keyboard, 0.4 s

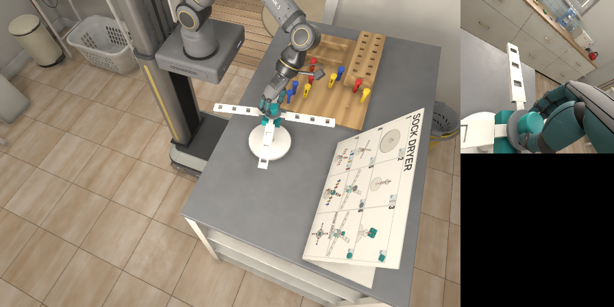R 78 674 533, 1 100 0, -81 0 -59, 24, tips 12 19 104, 18 56 105, 3 56 105. Base. Camera 1717, -6 87 49, 100 7 0

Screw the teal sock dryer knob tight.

> e9 x1 thumb -5 -14 3 index 1 9 2 middle -1 7 3
